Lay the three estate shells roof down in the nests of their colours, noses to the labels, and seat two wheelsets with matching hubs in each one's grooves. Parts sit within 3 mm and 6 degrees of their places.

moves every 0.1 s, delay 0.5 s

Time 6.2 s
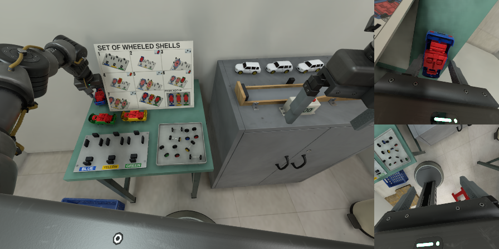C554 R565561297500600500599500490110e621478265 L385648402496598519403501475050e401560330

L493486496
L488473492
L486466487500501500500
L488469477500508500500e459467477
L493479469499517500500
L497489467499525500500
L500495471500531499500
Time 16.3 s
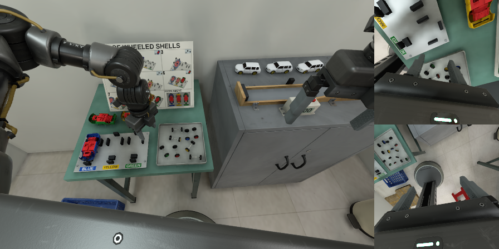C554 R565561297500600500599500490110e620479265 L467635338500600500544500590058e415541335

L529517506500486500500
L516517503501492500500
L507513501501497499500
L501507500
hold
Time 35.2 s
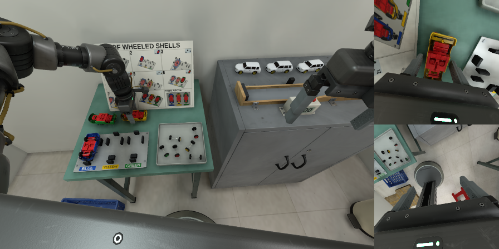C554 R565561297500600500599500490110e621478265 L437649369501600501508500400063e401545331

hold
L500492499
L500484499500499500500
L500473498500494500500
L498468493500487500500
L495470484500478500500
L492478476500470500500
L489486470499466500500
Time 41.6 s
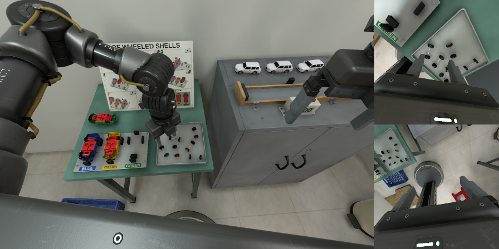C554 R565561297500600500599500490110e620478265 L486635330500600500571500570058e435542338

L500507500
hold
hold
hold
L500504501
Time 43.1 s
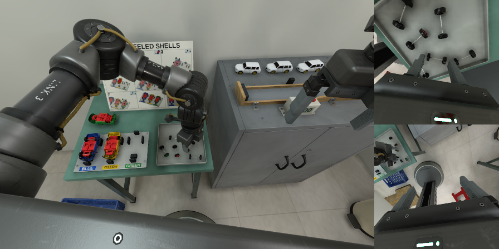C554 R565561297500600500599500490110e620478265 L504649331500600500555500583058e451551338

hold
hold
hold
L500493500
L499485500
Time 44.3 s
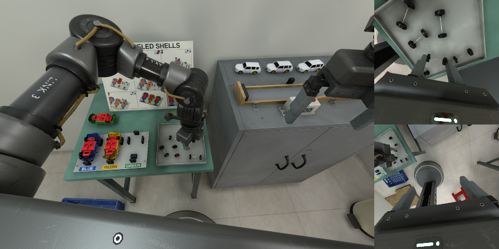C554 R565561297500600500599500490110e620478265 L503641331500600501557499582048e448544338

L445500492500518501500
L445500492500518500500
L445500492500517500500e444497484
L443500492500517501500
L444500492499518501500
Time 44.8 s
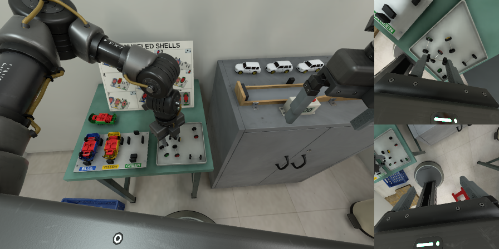C554 R565561297500600500599500490110e621478265 L479633327501600500578499563048e423536337

L446501492499518500500
L447502493500517500500
L454504494500514500500
L463506494500511501500e467505474
L476508496500507501500e479504483
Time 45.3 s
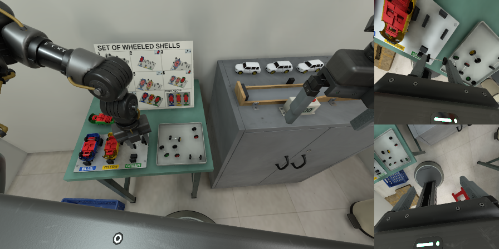C554 R565561297500600500599500490110e621479265 L451634322500600501594500535048e394536327

L488507498
L496504500
L499502500
hold
hold
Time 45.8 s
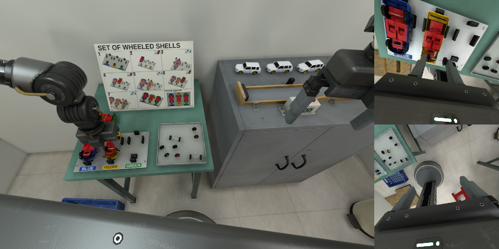C554 R565560297500600500599500490110e621478265 L427635319500600500599500510048e373539312

L500505500
L500509500500501500500
L500511500
L500510500
L500507500
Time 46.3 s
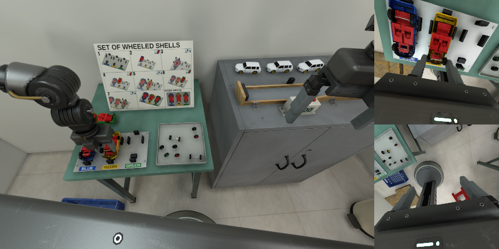C554 R565561297500600500599500490110e621478265 L425637318500600500600500509048e372540311

L500504500
L500502500
hold
hold
L500500500500500500510
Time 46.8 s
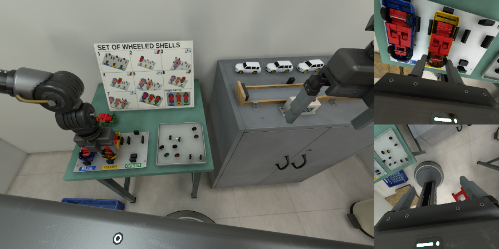C554 R565561297500600500599500490110e621478265 L425642318500600500600500508048e372543312

hold
hold
hold
hold
hold
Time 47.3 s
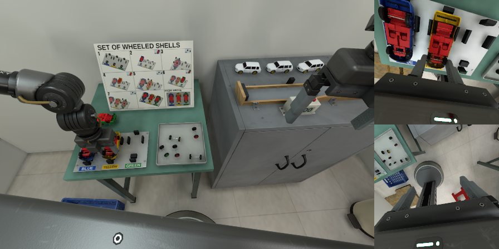C554 R565561297500600500599500490110e621478265 L425642318500600500600500508048e372544312

L500494500
L502487500
L510483503500501500500
L520484506500502500500
L534488511500504500500
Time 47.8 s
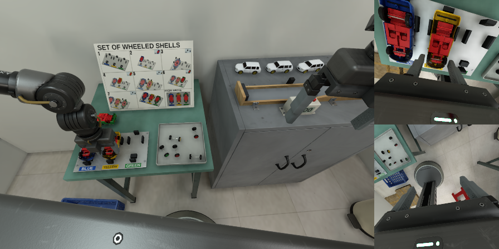C554 R565561297500600500599500490110e621478265 L425642318500600500600500508058e372544312

L545492515500506500500e543490531
L551496517500506500500e552491533
L552499517500506500500e554494530
L551500515500506500500
L550500515500507500500
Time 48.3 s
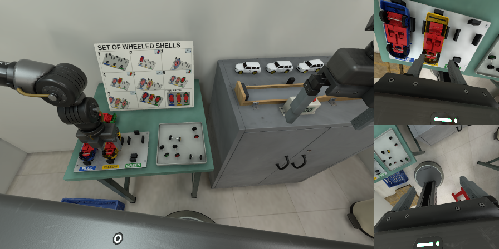C554 R565560297500600500599500490110e621478265 L433635321500600500600500505058e379539317

L551500516500507499500
L551500517500506499500
L550504516500506500500
L547508515500506500500e548505508
L538514512501505500500
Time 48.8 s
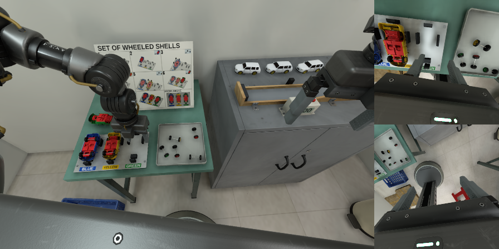C554 R565561297500600500599500490110e621479266 L459635330499600500600501494058e406537332

L528517509501504499500
L515517505
L505513502500501500500
L501507501
hold
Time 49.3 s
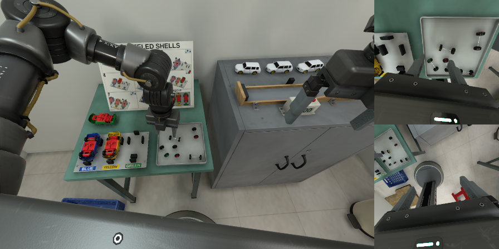C554 R565561297500600500599500490110e620478265 L483638338499600500599500483058e430539338

L500500500
hold
hold
L500504500
L500508500500500499500
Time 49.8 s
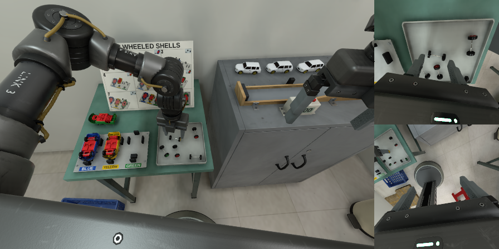C554 R565561297500600500599500490110e621478265 L488643340500600500598500481058e435544338

L500511500
L500511500
L500509499
L500506500
hold
hold
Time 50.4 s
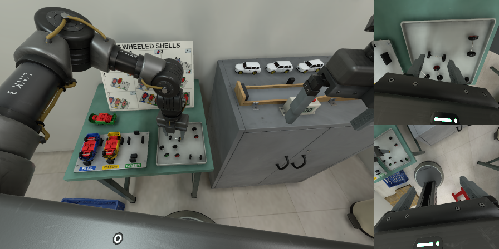C554 R565561297500600500599500490110e620478265 L487645340500600500598500481058e434546339

hold
L500500500501500500487
hold
hold
hold
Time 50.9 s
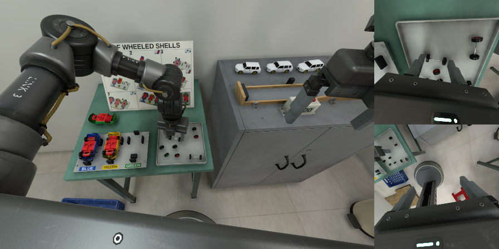C554 R565561297500600500599500490110e621478265 L487649340500600500598499481058e435548339

hold
hold
L499493500
L499486500
L496476500500499500500
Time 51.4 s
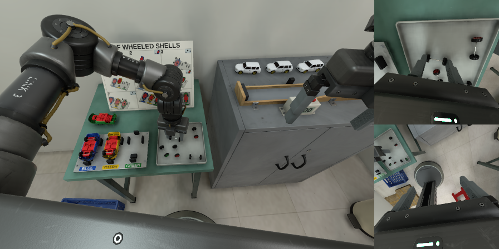C554 R565561297500600500599500490110e621478265 L488649340500600501598500481048e435548339

L490470499500498500500
L477471498500496500500
L463477498499494500500e463479494
L454486498499494500500
L448493498500494500500
L445499497500493500500
L446500497499493500500
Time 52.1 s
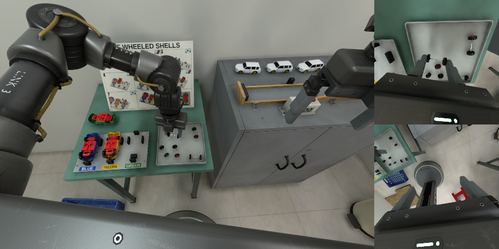C554 R565561297500600500599500490110e620478265 L484639339501600501599500483048e428540338

L447500497499494501500
L446500497500494501500e452498477
L447501497500494501500e454499475
L449502497500494500500e457501473
L455504498500494500500
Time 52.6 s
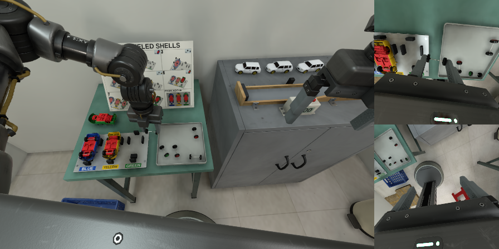C554 R565561297500600500599500490110e621478265 L460634338501600501600499495048e403536331

L463506498500495500500
L477507499
L488508499
L496505500
hold
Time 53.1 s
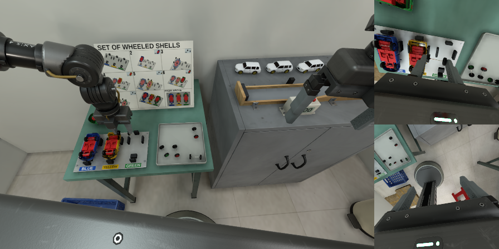C554 R565561297500600500599500490110e621478265 L432634336500600500600500506048e380537317

hold
hold
L500505501500500501500
L500509501
L500511501
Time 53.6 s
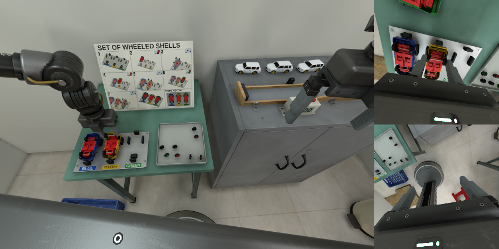C554 R565561297500600500599500490110e621478265 L424637335500600500600500509048e374539313

L500509501
L499507500
L500504500
L500502500
hold
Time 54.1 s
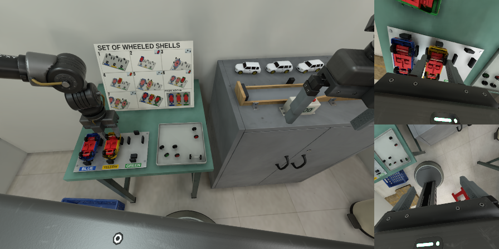C554 R565561297500600500599500490110e621478265 L424640336499600500600501509048e375541314

hold
L500500500500500500510
hold
hold
hold
hold
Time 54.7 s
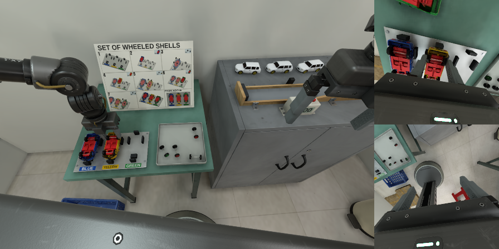C554 R565561297500600500599500490110e621478265 L423642336499600500600501509048e376542315

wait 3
L500493500
L499487501500502500500
L496484505500510500500
L492486510499519500508
L488490516500527500500
L486494519500532500500e498492497
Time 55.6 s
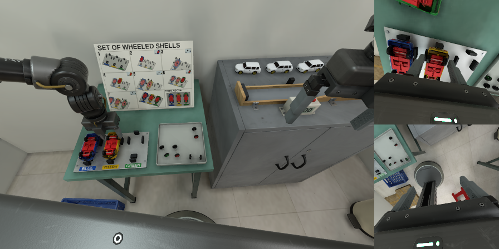C554 R565561297500600500599500490110e621478265 L423642336499600500600501509058e376542315

L484496520500534500500e498492497
L485497521500534500500e500494499
L485499520500535500500
L485500520500535500500e499504500
L484501520500534500500e500506501
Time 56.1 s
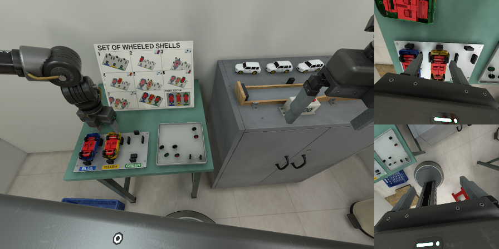C554 R565561297500600500599500490110e621478265 L420635341500600500598500479066e374538313

L484501521500534500500
L485502521500535500500
L486503520500535500500e502506503
L486506518500533500500
L487508516500529500500
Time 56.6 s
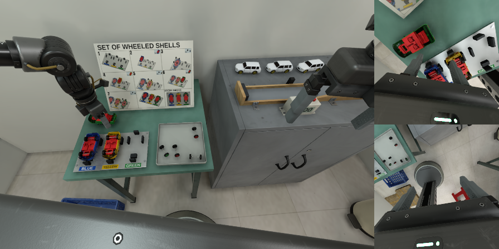C554 R565560297500600500599500490110e620478265 L411634351500600500568500426066e374537312

L491509511501520500500
L496508506501511500500
L499505502
L500502500500501500500
hold
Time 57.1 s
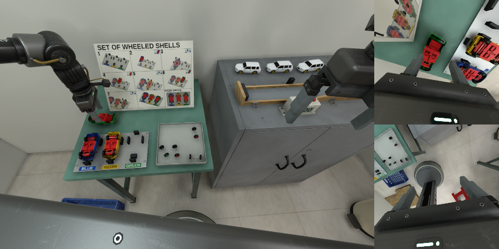C554 R565561297500600500599500490110e620478265 L404636361500600499514499401066e376539315

hold
L500506500
L500513500
L500519499
L499520499
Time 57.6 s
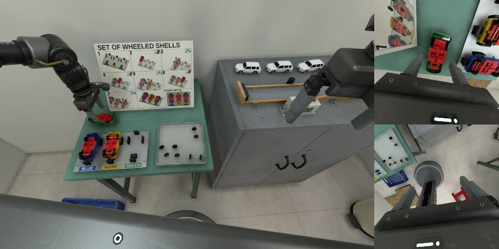C554 R565561297500600500599500490110e621478265 L402639363500600500499500400066e377540316

L499516500
L500509500
L501504500
hold
hold
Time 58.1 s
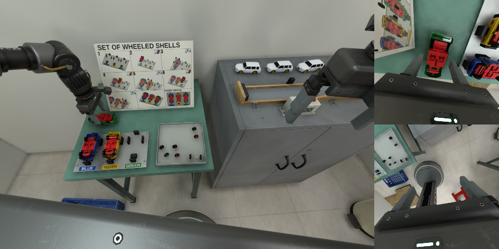C554 R565561297500600500599500490110e621478265 L402646363500600500500500400066e378544317

L500499500500500500480
hold
hold
hold
hold
hold
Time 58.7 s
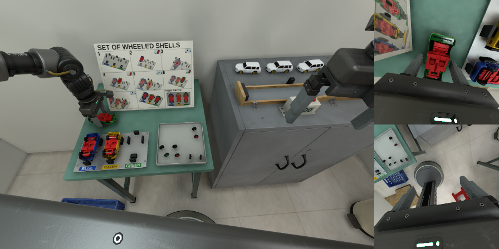C554 R565561297500600500599500490110e621478265 L402649363500600500500500400066e378546317

L500494500
L500486499500499500500
L502474498500496500500
L505468495500491500500
L513469490500482500500
L522476483500473500500
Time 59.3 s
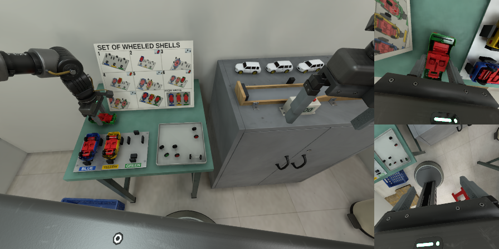C554 R565561297500600500599500490110e621478265 L402648363500600500500500400050e378546317

L528485478499468500500
L530491475499466500500e502496501
L531496474499467500500
L532498474500467500500
L532500474500467500500
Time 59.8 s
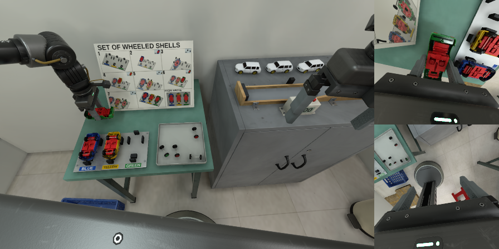C554 R565561297500600500599500490110e621478265 L407634359500600501524501403050e375539314

L532500474500466500500
L532500474500467499500
L532501474500467499500e515501511
L532502475500467500500e519501514
L531504475499467500500e521504515
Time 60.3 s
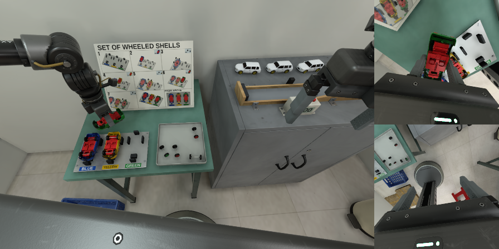C554 R565561297500600500599500490110e621478265 L423632347500600500574500433050e377539316

L527508479499471500500e522507515
L520512483500477500500e517508512
L513512490500485499500
L506511494500493499500
L502505498500497500500
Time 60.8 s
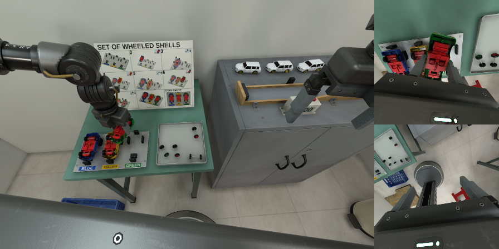C554 R565560297500600500599500490110e621478265 L440632334500600501599500485050e385540322

L500502499
hold
hold
L500504500
L500509500
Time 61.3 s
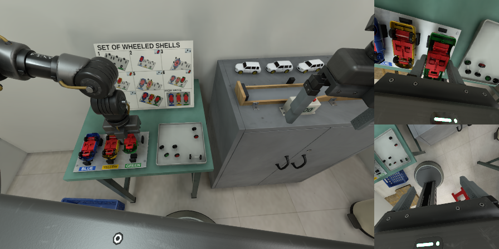C554 R565561297500600500599500490110e621478265 L446638329501600500600499509050e391545326

L500514500
L500515501
L500513500
L500510500
L500507500
